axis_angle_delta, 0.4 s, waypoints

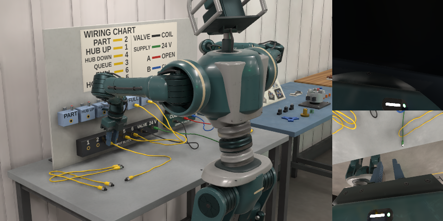R 299 -306 277, -26 0 -96, 1 -100 0, 28. L 586 65 77, 25 0 -97, 1 -100 0, 24. Base. Camera -870 1281 723, 66 -71 -26, -73 -68 -1

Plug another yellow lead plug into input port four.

right position: 7.1 -12.9 -1.6; rotation: -0.02 -0.32 -0.95 6.7
left position: -9.3 5.4 7.9; rotation: -0.01 1.00 0.00 10.6; gripper: 2.7
